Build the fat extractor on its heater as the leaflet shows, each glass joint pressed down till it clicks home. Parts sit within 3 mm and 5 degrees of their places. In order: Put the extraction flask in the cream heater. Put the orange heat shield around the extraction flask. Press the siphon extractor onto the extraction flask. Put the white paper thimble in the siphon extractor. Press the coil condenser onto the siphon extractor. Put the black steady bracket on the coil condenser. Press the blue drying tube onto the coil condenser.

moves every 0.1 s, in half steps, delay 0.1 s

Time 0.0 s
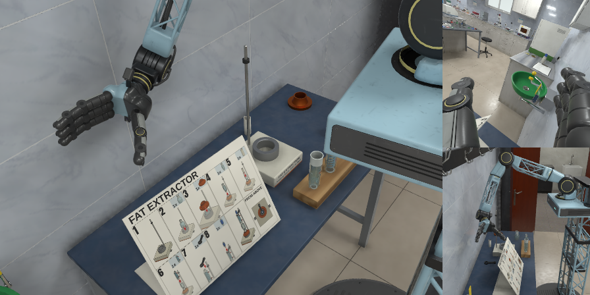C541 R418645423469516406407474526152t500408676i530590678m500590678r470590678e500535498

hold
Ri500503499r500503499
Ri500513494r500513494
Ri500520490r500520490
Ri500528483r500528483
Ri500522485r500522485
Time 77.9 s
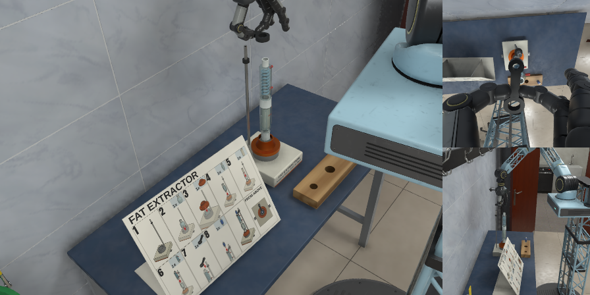C541 R507637526503600502574497567010t500480657i530596676m500514660r470595676e599500514

R512544506501486498500
R504536500
R501520498500498500500
hold
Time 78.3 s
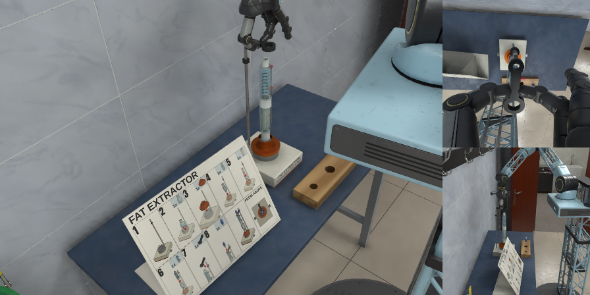C541 R511646528503600503566496575010t500480657i530596676m500514660r470595676e600505518

hold
hold
R492502507
R485506512
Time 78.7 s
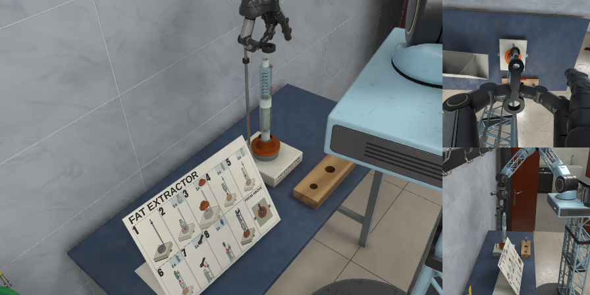C541 R511646528503600503566496575010t500480657i530596676m500514660r470595676e600506518

R487512511499498502500
R495516506
R500516500
R500516500
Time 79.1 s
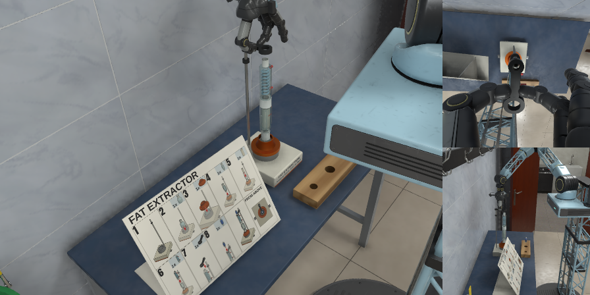C541 R509649530502600502565497576010t500480657i530596676m500514660r470595676e599509520

R498510499
hold
hold
hold
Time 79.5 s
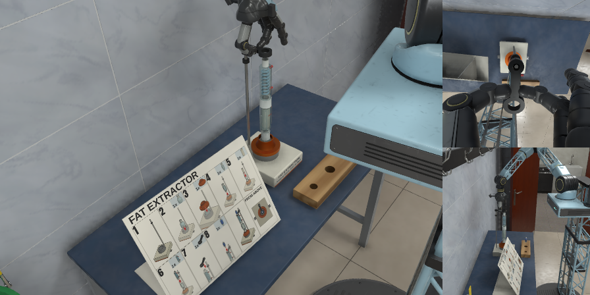C541 R509651530502600502565497576010t500480657i530596676m500514660r470595676e598510521

hold
R500510500
R500518500
R500522500
R500520500
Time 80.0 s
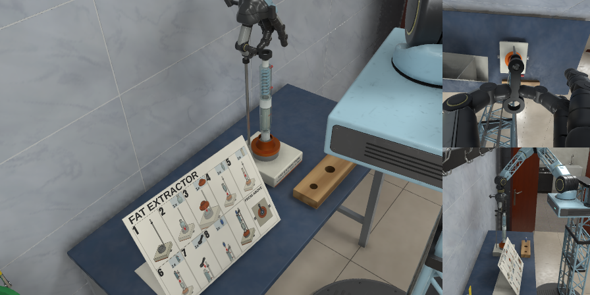C541 R509653530502600502565497576010t500480657i530596676m500514660r470595676e598511522

R501518498
R500516500
R500516500e498514508
R500516500e498514508
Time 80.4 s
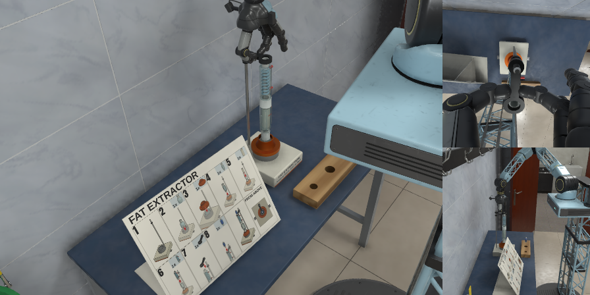C541 R509657530502600502565497576010t500480657i530596676m500514660r470595676e596513523

R500516500e496510507
R500514500e495508504
Re498506504
hold
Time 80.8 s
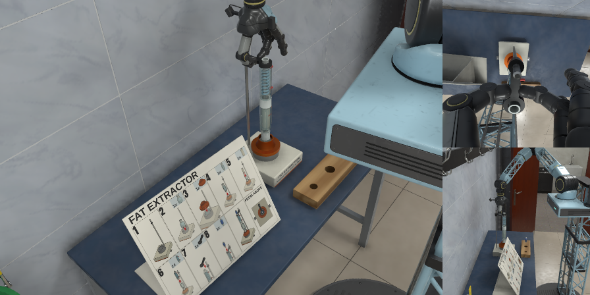C541 R509660530502600502565497576010t500480657i530596676m500514660r470595676e596516525

hold
hold
Rm500492497
Rt500501504i500504497m500501506r500505498
R500502500t500475520i500514492m500526519r500515492
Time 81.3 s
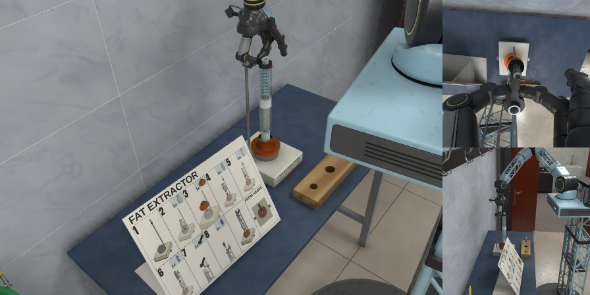C541 R509660530502600502565497576010t500480657i530596676m500514660r470595676e596516525

Rt500446523i500519489m500551521r500522486
R500502500t500435514i500521487m500565511r500518488
Ri500516489m500548501r500515489
Rt500473496i500511491r500511492
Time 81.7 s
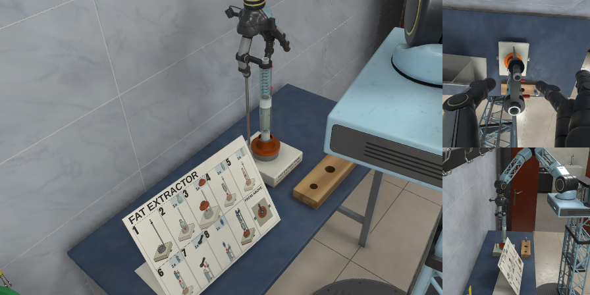C541 R509661530502600502565497576099t500437681i530614666m500560683r470614665e596516525

Rt500488497m500514497
Rt500494498
R500496500t500498498m500501498
R501480498t500503499m500494500
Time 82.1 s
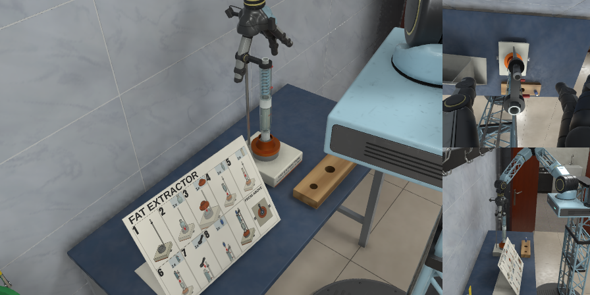C541 R509661530502600502565497576152t500410677i530624658m500589679r470624658e596516525

R503464495t500506499m500490500
R513460484t500509499m500490499
R524468472t500510499m500490499
R534478461t500509500m500490500
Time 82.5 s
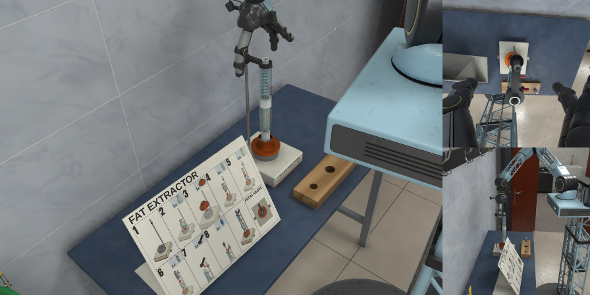C541 R510655529502600502565497576140t500416676i530625657m500579679r470623658e598512522

R542486454t500508500m500490500
R548494450t500507500m500489500
R551500454t500507500m500488500
R552506459t500507500m500488500e530484482
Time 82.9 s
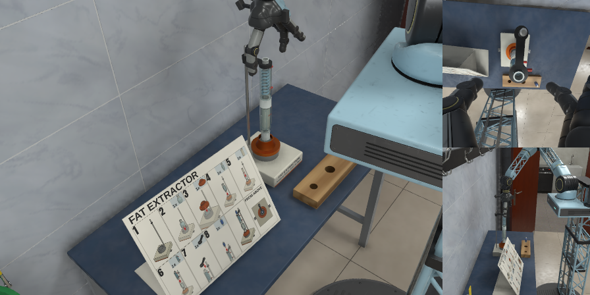C541 R518651520502600503565497576117t500426676i530625657m500567678r470623658e603504517

R552512464t500508499m500488500e530492486
R550520467t500508499m500489500e524498492
R550528472t500509500m500489500e522502496
R549534478t500509500m500489500e520508501
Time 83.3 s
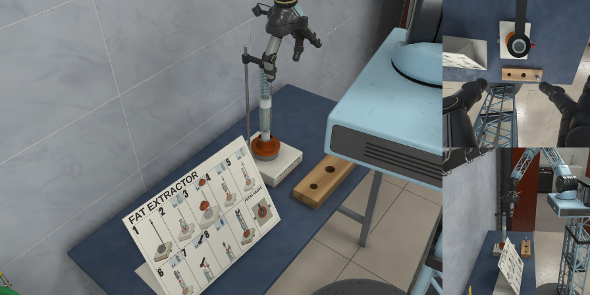C541 R528653512502600503565497576097t500433676i530625657m500554678r470623658e609502513

R549538483500502500500t500510500m500489500e521512504
R548540486504512502500t500510500m500495500e523516507
R546542490506522505500t500510500m500496500
R544546493509530509500t500510500
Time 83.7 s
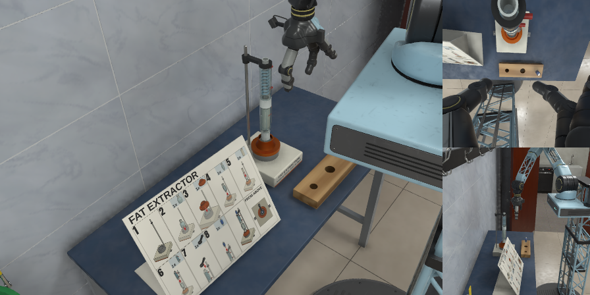C541 R539662508502600503568497573073t500444676i530625657m500541678r470623658e613504514

R544548493511534510500t500510500e548548516
R540548496512536508500t500502500m500496500e559564521
R537544499512536508500t500510498i500498502m500482496r500499501e566576520
R531544500514536507500t500502500i500500499m500499500r500501498e565584522
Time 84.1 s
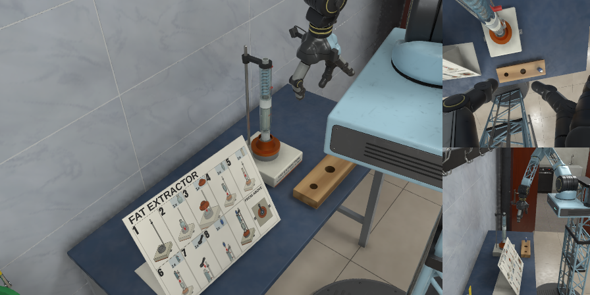C541 R548672507497599510583497555061t500454676i530625657m500539678r470623658e623514517

R530542499514536507500t500505500m500504500e565590518
R529542501513536505500i500502498m500509502r500503497e562594516
R529542504514536503500i500503497r500503497
R525544504514534503500i500503497r500503497
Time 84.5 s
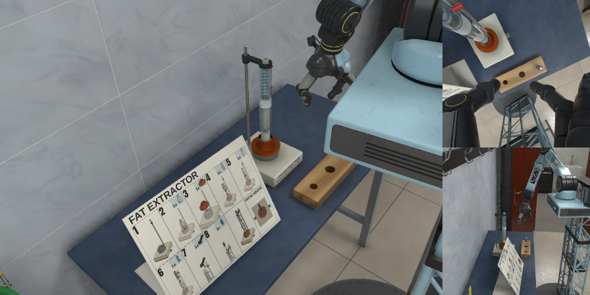C541 R555681508496598519595498531055t500459676i530621661m500537678r470620661e636532521

R523542503514534503500i500505496m500501500r500503497
R523540503515536501500i500503497r500503497
R525540504515536501500r500503497e526600507
R523540503516536499500i500505496
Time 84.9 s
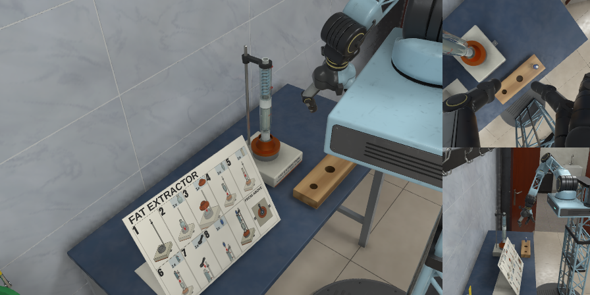C541 R560689509500596529600498506055t500460676i530621660m500538678r470619662e644551523

R522542505516536499500i500505496r500503497
R521542507515536497500r500503497
R520544508515536497500
R521544507516534495500e495590506
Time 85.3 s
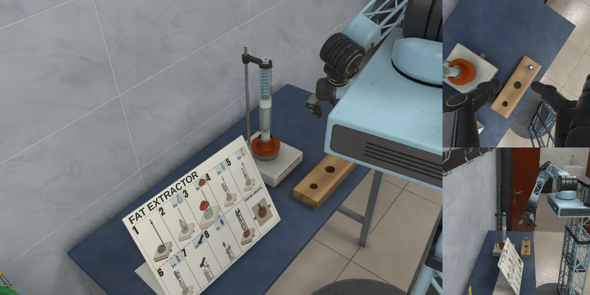C541 R565698510509592538598499479055t500460676i530624658m500538678r470617664e647570524

R523546507514534494500r500506495e492588503
R522548509514536494500r500506495e486586502
R521550511513536493500e485582499
R523552512512536490500r500505496e484584496
